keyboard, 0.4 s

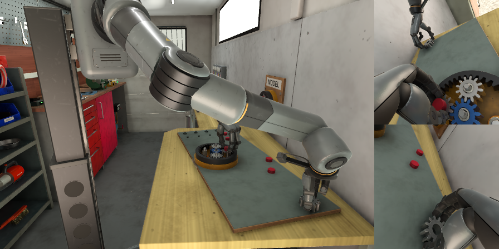R 341 392 538, -1 100 0, 54 0 84, 49, tips 17 14 124, 27 79 125, 6 80 125, -13 40 66. L 158 353 835, 0 100 0, -63 0 78, 22, tips 17 -26 123, 25 -65 125, 6 -65 124, -13 -42 57. Base. Camera 1278, 0 29 96, 100 2 0

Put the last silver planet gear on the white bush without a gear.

R> x3 thumb 0 -2 0 index -1 -2 0 middle 0 1 0 L> a1 r9 w1 z3 thumb 0 2 0 index 0 -2 0 middle 0 -2 0
